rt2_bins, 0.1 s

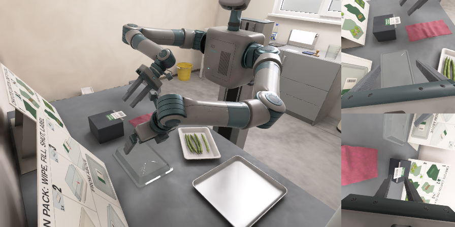R 689 4 123, 77 1 -64, 64 1 77, 45. L 754 249 82, 0 -58 -82, -100 -2 1, 128. Base. Camera 1045 778 567, -52 -68 -51, -81 59 4

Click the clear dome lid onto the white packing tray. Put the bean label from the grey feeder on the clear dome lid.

0 128 128 128 128 128 128 164 128 128 128 128 128 128 1 128 128 128
